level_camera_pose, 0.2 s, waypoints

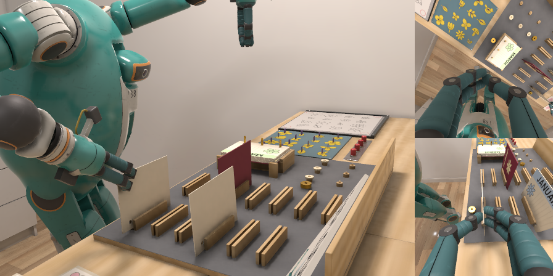R -165 255 684, 43 62 66, 85 -4 -52, 0, tips 0 -9 145, 12 7 146, -12 7 146. L 106 39 1136, 0 100 0, 3 0 -100, 0, tips 0 5 145, 12 -3 146, -12 -3 146. Base. Camera 375, -1 26 97, 100 5 0
R459564421543562566585496448000t500500500i500500500m500500500 L526510534500600500503500400000t500500500i500500500m500500500 B500500500

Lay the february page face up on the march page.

R459557421543562566585496448000t500513493i500490495m500491496 Lt500499499i500501500m500501500
